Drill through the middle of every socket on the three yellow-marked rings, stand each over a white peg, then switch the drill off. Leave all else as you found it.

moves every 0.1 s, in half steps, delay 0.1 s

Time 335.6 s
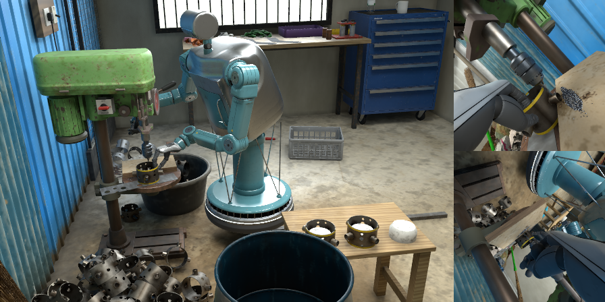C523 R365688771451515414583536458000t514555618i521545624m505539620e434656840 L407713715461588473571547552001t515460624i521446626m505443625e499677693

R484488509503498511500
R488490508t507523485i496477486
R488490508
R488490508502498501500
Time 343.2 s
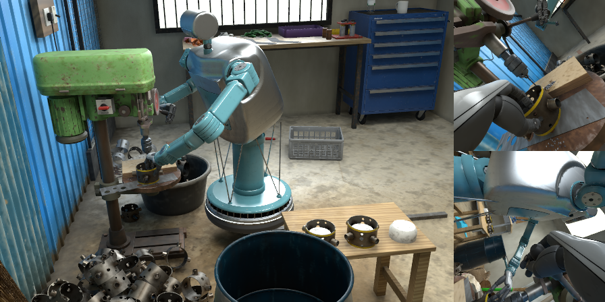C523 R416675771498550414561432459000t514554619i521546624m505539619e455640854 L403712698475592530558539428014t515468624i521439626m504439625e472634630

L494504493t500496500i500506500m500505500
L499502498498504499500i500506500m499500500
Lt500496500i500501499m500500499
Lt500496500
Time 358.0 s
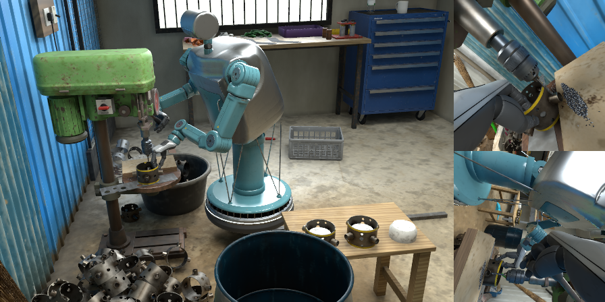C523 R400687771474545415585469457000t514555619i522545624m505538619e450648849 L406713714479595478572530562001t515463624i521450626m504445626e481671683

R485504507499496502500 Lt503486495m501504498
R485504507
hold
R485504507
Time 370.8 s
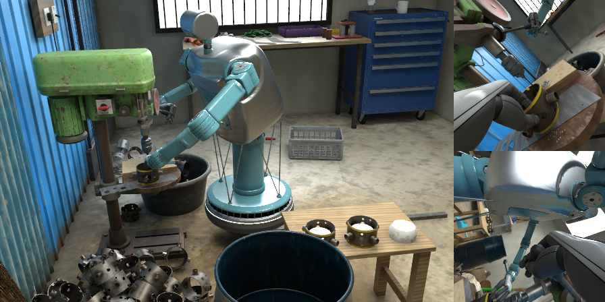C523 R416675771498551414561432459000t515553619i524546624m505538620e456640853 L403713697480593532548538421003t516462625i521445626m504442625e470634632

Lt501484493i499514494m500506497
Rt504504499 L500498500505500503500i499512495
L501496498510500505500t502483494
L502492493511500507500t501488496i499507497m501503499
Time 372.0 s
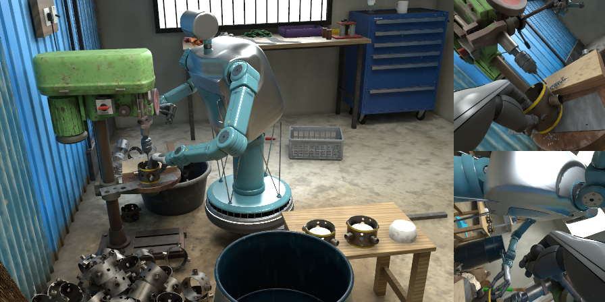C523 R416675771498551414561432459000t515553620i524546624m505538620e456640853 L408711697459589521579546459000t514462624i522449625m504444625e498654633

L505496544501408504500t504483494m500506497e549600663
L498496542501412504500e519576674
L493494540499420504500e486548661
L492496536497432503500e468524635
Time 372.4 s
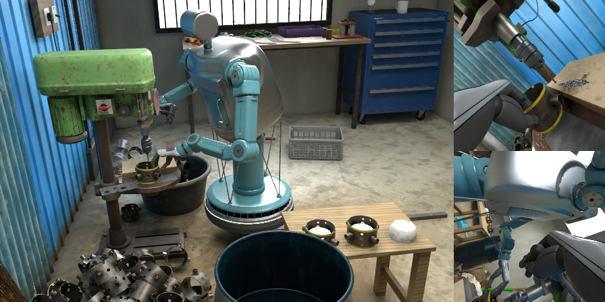C523 R416675771498551414561432459000t515553620i524546624m505538620e456640853 L409711704454589492587546514000t515462624i522449625m504444625e509674664

L488496531497446503500
L492498521499468502500
hold
Ri495487494
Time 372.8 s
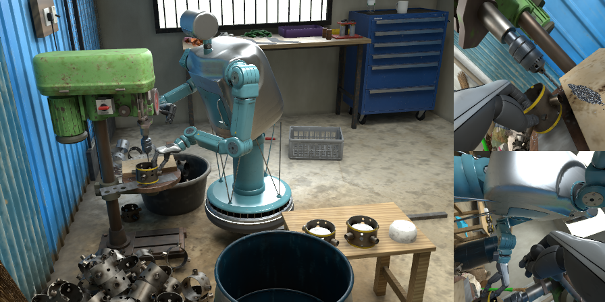C523 R416675771498551414561432459000t515553620i524546624m505538620e456640853 L407711709461588474575547547000t515462624i522449625m504444625e503677687

Lt505482493
L499496502499500502500
hold
hold
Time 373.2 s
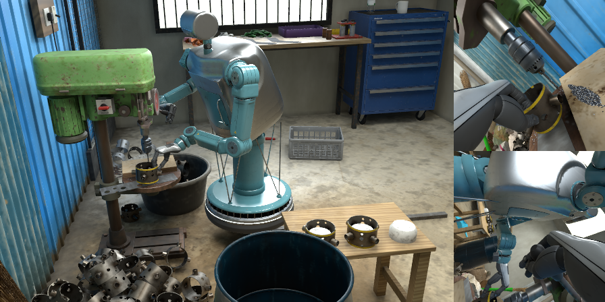C523 R416675771498551414561432459000t515553620i523546624m505538620e456640853 L407711709461588474575547547000t515462624i522449625m504444625e503677687

hold
hold
Rt506505498
hold
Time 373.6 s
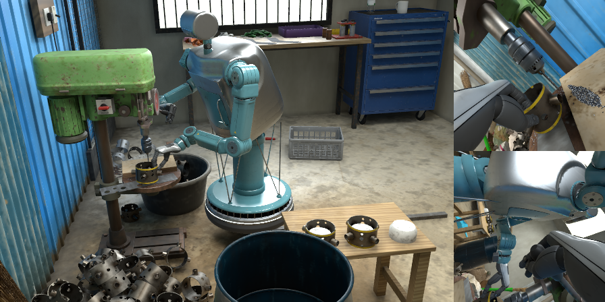C523 R416675771498551414561432459000t515553620i523546624m505538620e456640853 L407711709460588474574547547000t515462624i522449625m504444625e503677687

hold
hold
hold
hold
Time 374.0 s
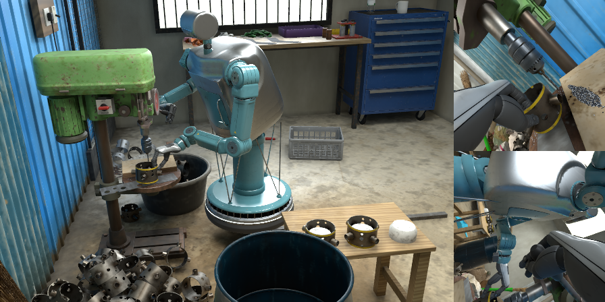C523 R416675771498551414561432459000t515553620i523546624m505538620e456640853 L407711709460588474574547547000t515462624i522449625m504444625e503677687

hold
hold
hold
L501498502501498502500
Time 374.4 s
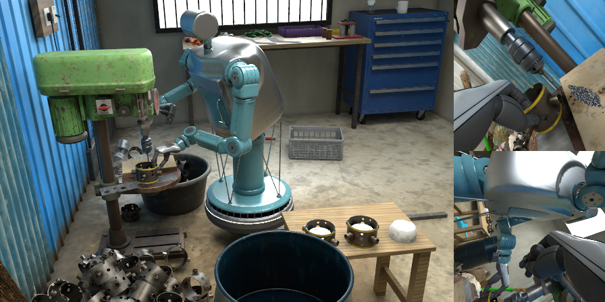C523 R416675771498551414561432459000t515553620i523546624m505538620e456640853 L407711709460588474574547547000t515462624i522449625m504444625e503677687

L500498513507490496500t506484494i498508497
L499500525514480492500t506485495e476494537
L497502530511484495500t505486495i498507497e471494528
L497502526e476496511
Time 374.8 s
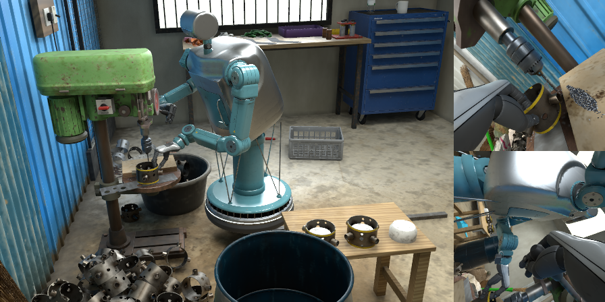C523 R416675771498551414561432459000t515553620i523546624m505538620e456640853 L407711712465591476572542555000t516462624i521448626m504445625e500677692

L498504515t504487495m500503498e485498500
L500504506i500507498e489498493
Rt507505498 L501504502500500500500t503487496
hold
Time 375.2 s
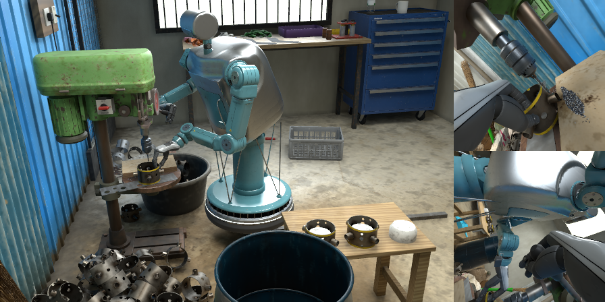C523 R416675771498551414561432459000t515553620i523546624m505538620e456640853 L407713715467591477571541558000t517462624i521447626m504446624e496676692

Lt503488496i499509497
hold
hold
Li499508497m500502499
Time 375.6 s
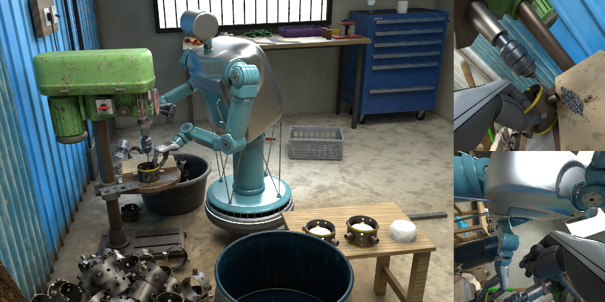C523 R416675771498551414561432459000t515553620i523546624m505538620e456640853 L407713715467592477571540558000t517462624i521447626m504446624e496676692

hold
hold
hold
hold
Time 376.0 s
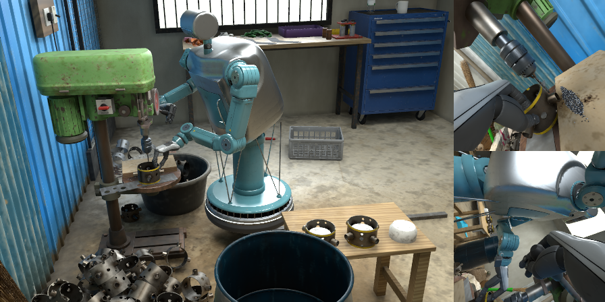C523 R416675771498551414561432459000t515553620i523546624m505538620e456640853 L407713715467592477571540558000t517462624i521447626m504445624e496676692

hold
hold
hold
hold
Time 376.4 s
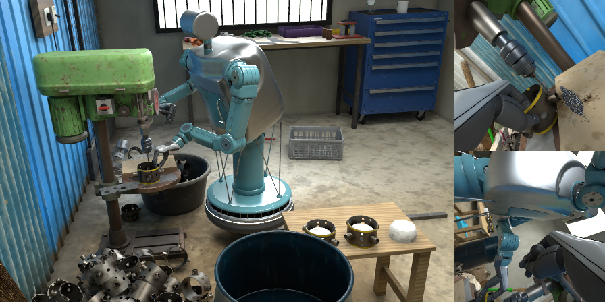C523 R416675771498551414561432459000t515553620i523546624m505538620e456640853 L407713715467592477571540558000t517462624i521447626m504445624e496676692

hold
Rt508506498 Lt502488496
hold
hold
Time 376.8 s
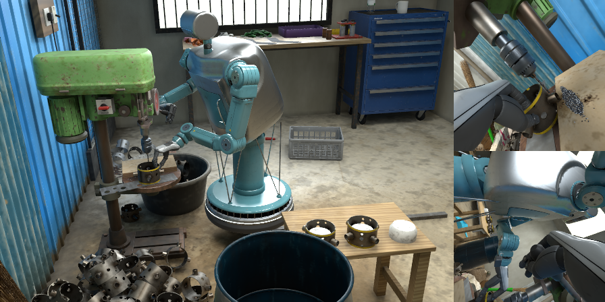C523 R416675771498551414561432459000t515553620i523546624m505538620e456640853 L407713715467592477571540558000t516462624i521447626m504445624e496676692

L503500503e495500497
L504500505498498501500e490498495
L504500505e488498495
L502500506501498502500e491498497
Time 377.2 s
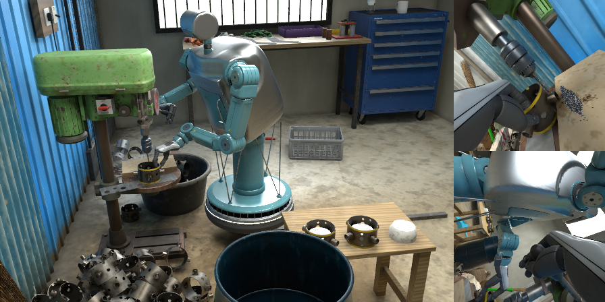C523 R416675771498551414561432459000t515553620i523546624m505538620e455640853 L407713716467591476571540558000t516461624i520447626m504445624e495676692

hold
hold
hold
hold
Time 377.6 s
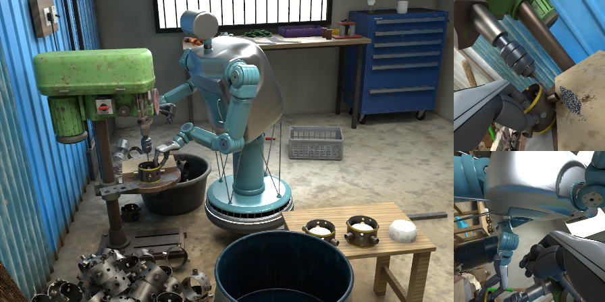C523 R416675771498551414561432459000t515553620i523546624m505538620e455640853 L408713716467591476570541559000t516461624i520447626m504445624e494676691

hold
hold
Lt501488496
hold
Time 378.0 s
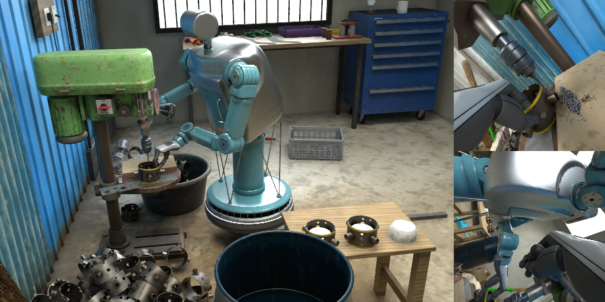C523 R416675771498551414561432459000t515553620i523546624m505538620e455640853 L408713716467591476570540559000t516461624i520447626m504445624e494676691

hold
hold
hold
hold
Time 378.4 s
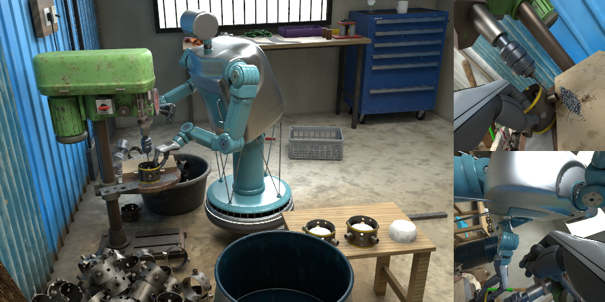C523 R416675771498551414561432459000t515553620i523546624m505538620e455640853 L408713716467591477570540559000t516461624i520447626m504445624e494676691

hold
hold
hold
L496498493503512495500e493500469
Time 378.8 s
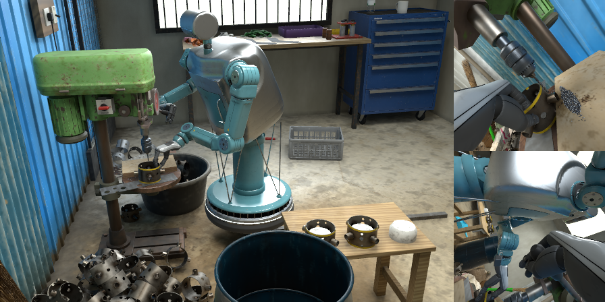C523 R416675771498551414561432459000t515553620i523546624m505538620e455640853 L408713716467591477570540559000t516461624i520447626m504445624e494676691

L492496488507522489500e486498441
L495496489504518493500e489496455
L497498497
L498500501
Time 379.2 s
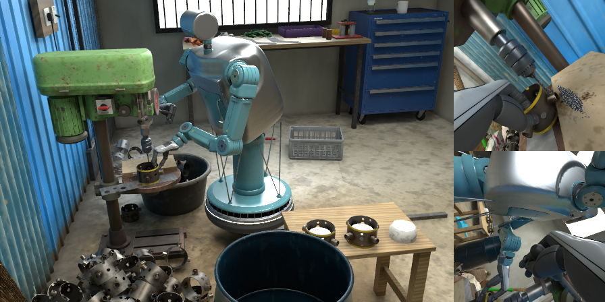C523 R416675771498551414561432459000t515553620i523546624m505538620e456640853 L407713715470594483578535552000t516461624i520447626m504445624e492675683

L500502500
hold
hold
hold
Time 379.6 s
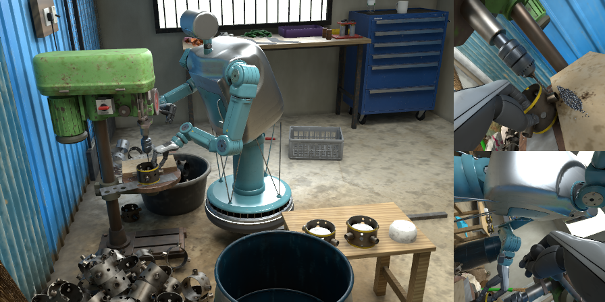C523 R416675771498551414561432459000t515553620i523546624m505538620e455640853 L407713715469594483578535552000t516461624i520447626m504445624e492675683

hold
hold
hold
hold
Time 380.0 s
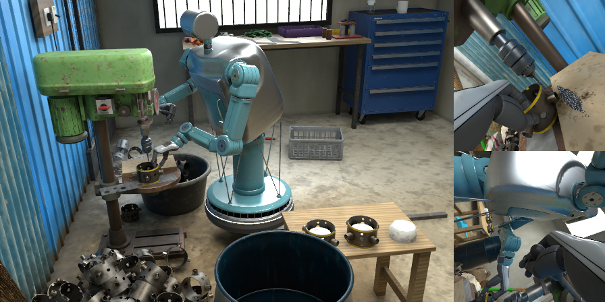C523 R416675771498551414561432459000t515553620i523546624m505538620e455640853 L407713715469594483578535552000t516461624i520447626m504445624e492675683

hold
hold
hold
hold
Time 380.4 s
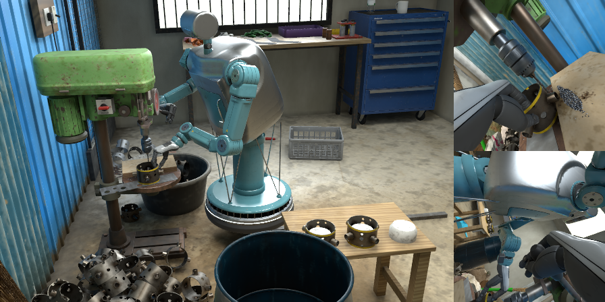C523 R416675771498551414561432459000t515553620i523546624m505538620e455640853 L407713715469594483578535552000t516461624i520447626m504445624e492675683

hold
Lt500489496m501502500
hold
hold
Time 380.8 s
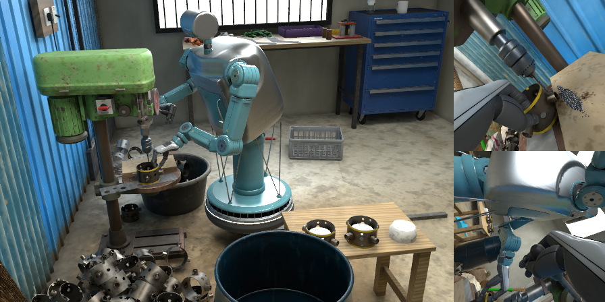C523 R416675771498551414561432459000t515553620i523546624m505538620e455640853 L407713715469594483578535552000t516461624i520447626m504445625e492675683

L500502500500500500500
hold
hold
hold
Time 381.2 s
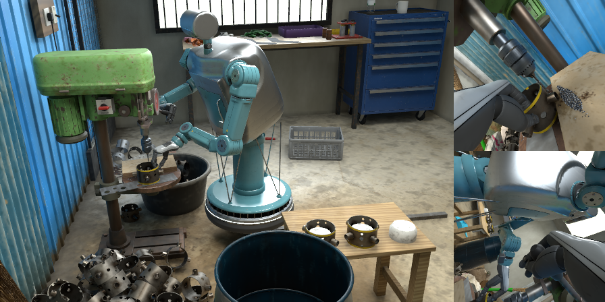C523 R416675771498551414561432459000t515553620i523546624m505538620e455640853 L407713715470594483578534552000t516461624i520447626m505445625e492675683

hold
hold
hold
hold
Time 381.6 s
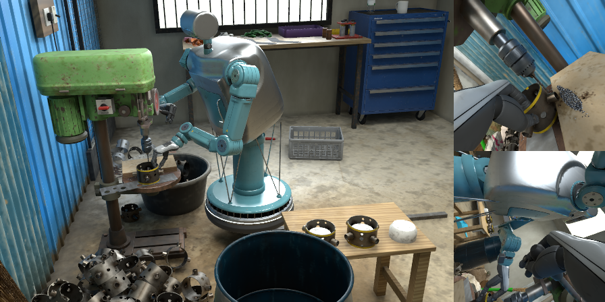C523 R416675771498551414561432459000t515553620i523546624m505538620e455640853 L407713715470594483578534552000t516461624i520447626m505445625e493675683

hold
hold
hold
hold
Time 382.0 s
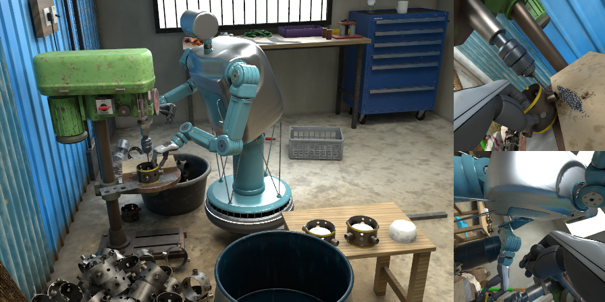C523 R416675771498551414561432459000t515553620i523546624m505538620e455640853 L407713715470594483578534552000t516461624i520447626m505445625e493675683

R484514509500498515500t509510495i495484492m500503502
R465534508500498534500t510521487i494476486m500499499
R450544509500500542500t511526482i494472483m500497498
R446542508501500544500t511526482i495472482
